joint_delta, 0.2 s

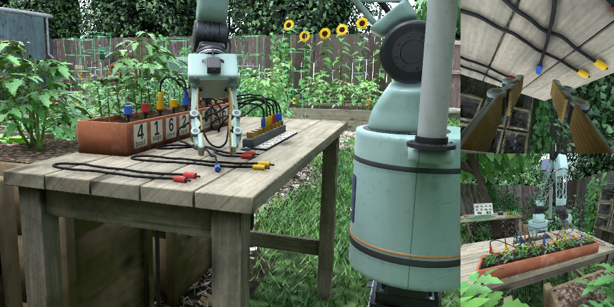R joints -4 35 140 62 47 6, 417 244 62, -32 63 -71, -89 -45 0, 57. Torso joints 33. Camera 20 1204 228, 35 -92 -18, -93 -36 1

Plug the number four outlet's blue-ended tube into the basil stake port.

R464480517527428510470
